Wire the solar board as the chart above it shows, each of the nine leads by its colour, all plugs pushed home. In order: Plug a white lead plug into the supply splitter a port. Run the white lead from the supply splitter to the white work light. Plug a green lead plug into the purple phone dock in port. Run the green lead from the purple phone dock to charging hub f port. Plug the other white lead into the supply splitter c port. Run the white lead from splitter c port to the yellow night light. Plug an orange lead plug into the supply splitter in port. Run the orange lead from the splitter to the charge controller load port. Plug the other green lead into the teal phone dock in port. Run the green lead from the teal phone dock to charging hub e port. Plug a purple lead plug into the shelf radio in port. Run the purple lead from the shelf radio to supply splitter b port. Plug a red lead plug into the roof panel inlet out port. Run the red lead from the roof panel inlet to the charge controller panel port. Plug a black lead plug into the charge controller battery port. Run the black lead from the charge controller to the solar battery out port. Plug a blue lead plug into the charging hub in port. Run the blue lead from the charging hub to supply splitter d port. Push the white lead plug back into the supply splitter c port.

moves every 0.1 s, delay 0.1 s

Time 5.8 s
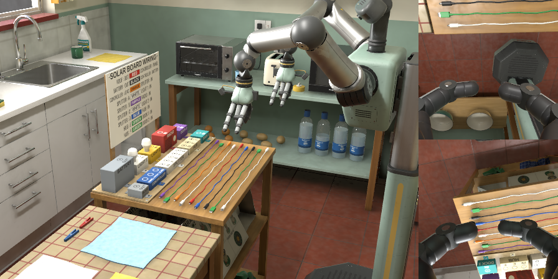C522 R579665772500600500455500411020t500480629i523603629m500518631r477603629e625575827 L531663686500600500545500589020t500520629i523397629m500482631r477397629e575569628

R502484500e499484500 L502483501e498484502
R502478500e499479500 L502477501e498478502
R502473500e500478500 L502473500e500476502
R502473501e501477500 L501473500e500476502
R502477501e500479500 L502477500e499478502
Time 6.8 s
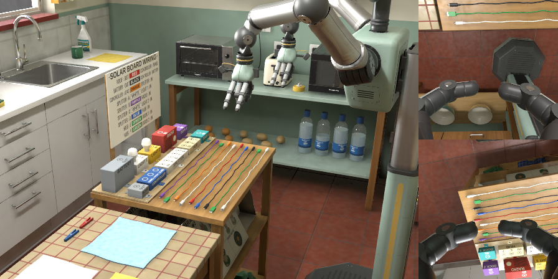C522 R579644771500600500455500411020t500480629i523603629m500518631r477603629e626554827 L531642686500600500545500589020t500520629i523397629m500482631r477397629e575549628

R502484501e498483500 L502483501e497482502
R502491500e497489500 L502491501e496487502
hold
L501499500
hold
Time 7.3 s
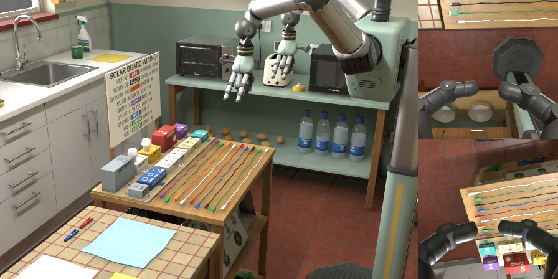C522 R579637772500600500455500411020t500480629i523603629m500518631r477603629e625547827 L531635686500600499545500589020t500520629i523397629m500482631r477397629e574541628

hold
hold
B503502500
B512507500
B523513500
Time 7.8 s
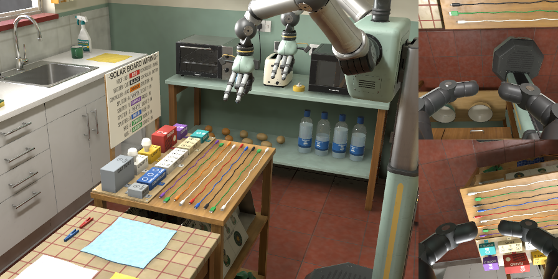C522 R579637771500600500455500411020t500480629i523603629m500518631r477603629e625547827 L531635686500600499545500589020t500520629i523397629m500482631r477397629e574541628

B534519500
B542525500
B546527500
B546527500
B542524500
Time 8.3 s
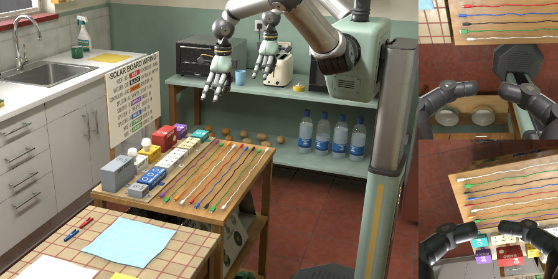C522 R556638771500600500455500411020t500480629i523603629m500518631r477603629e603547826 L508635685500600499545500589020t500520629i523397629m500482631r477397629e552541627

B533519500
B523513500
B512507500
hold
hold
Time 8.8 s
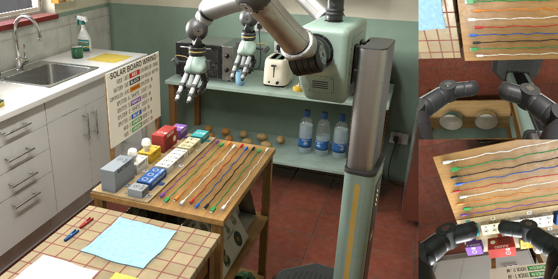C522 R537637769500600500455500411020t500480629i523603629m500518631r477603629e585547825 L490635684500600500545500589020t500520629i523397629m500482631r477397629e534541625

hold
hold
hold
hold
L501500501501499500500
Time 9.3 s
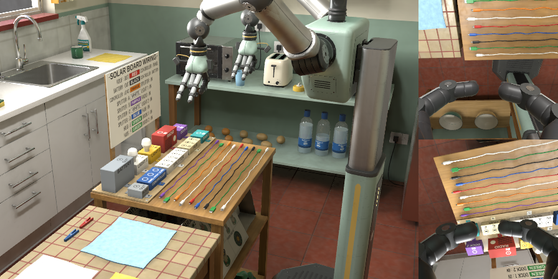C522 R538637769500600500455500411020t500480629i523603629m500518631r477603629e585547824 L491635684500600500545500589020t500520629i523397629m500482631r477397629e534541626

L502502502502497501500
L500506503503495502500
L497511505505493503500e497507495
L493515506507490503500e497510492
L492518508509487503500e496514489
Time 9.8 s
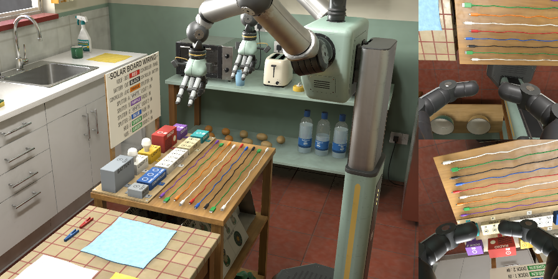C522 R538637769500600500455500411020t500480629i523603629m500518631r477603629e585547825 L489638685498600504538497592020t500520629i523397629m500482631r477397629e533544623

L492520511512483503500e496519486
L493522514514480502500e497522483
L493522517516478502500e497524483
L493521520519475501500e497529481
L493520522522471499500e499531479
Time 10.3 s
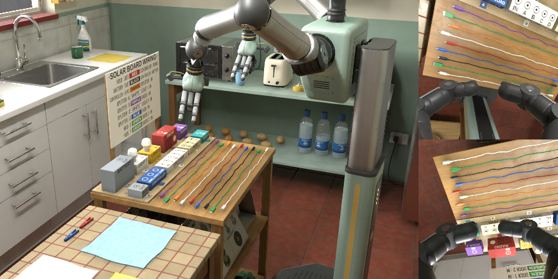C522 R538637769500600500455500411020t500480629i523603629m500518631r477603629e585547824 L483650692489596525506475597020t500520629i523397629m500482631r477397629e532554615

L493518523524468497500e500533480
L494516524527465495500e502537480
L494513523530463492500e504540480
L494508521532460489500e505543481
L494505518535457485500e506545483
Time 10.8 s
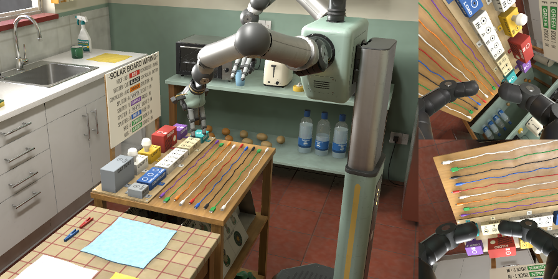C522 R538637769500600500455500411020t500480629i523603629m500518631r477603629e585547825 L479659704473581552456441568020t500520629i523397629m500482631r477397629e532573604

L495503512537457483500e509545485
L495503505538456481500e511548487
L495503499539455478500e513550489
L497505492540455476500e515549492
L501509486540456476500e517548494
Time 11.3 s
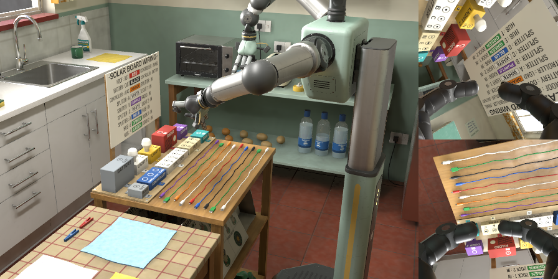C522 R538637769500600500455500411020t500480629i523603629m500518631r477603629e585547825 L474661711441550563420458458020t500520629i523397629m500482631r477397629e538597596

L505513481540455475500e520550496
L509520475539454474500e521549499
L512528469536454475500e523548502
L515538464530454476500e525549505
L517544461520458478500e525545507
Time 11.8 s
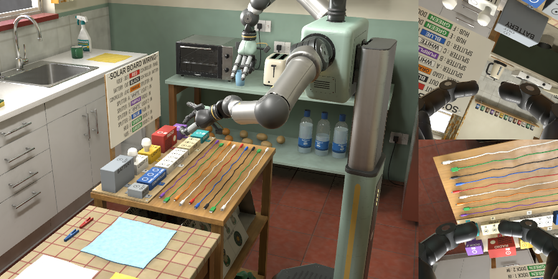C522 R538637769500600500455500411020t500480629i523603629m500518631r477603629e585547825 L475671698419548535486541410020t500520629i523397629m500482631r477397629e548622595

L519545461511463480500e523540509
L523544463505467482500
L525539469501472484500
L527535473500475486500
L528529478500478487500
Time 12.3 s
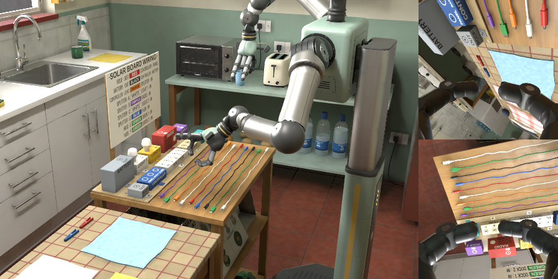C522 R538637769500600500455500411020t500480629i523603629m500518631r477603629e585547825 L486696677431572495559551437020t500520629i523397629m500482631r477397629e561642599

L525523483499482489500
L525520487499485491500e511515509
L519513491499489493500
L516510494499492495500
L510505497499495497500
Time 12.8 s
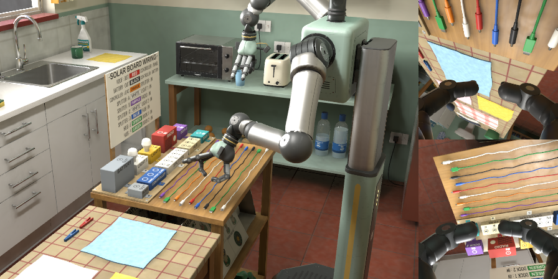C522 R538637769500600500455500411020t500480629i523603629m500518631r477603629e585547824 L500709668452584475585537461020t500520629i523397629m500482631r477397629e568650603

hold
hold
L501499500
hold
R501501500500499501500
R499503498499497502500
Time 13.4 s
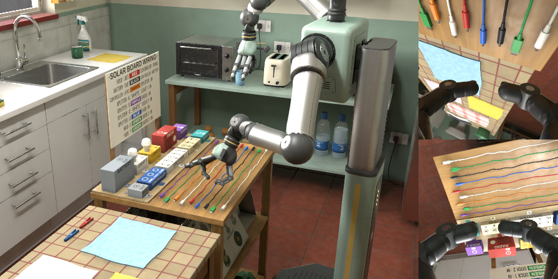C522 R538637769500600500455500411020t500480629i523603629m500518631r477603629e585547824 L502711666455585472587534465020t500520629i523397629m500482631r477397629e568651604

R496506497499496503500e495508502
R494509496499495504500e493511503
R492511494499493505500e492513504 L501499501500499500500
R490512492498491507500e491516505
R489514490498490508500e490519506 L502499500
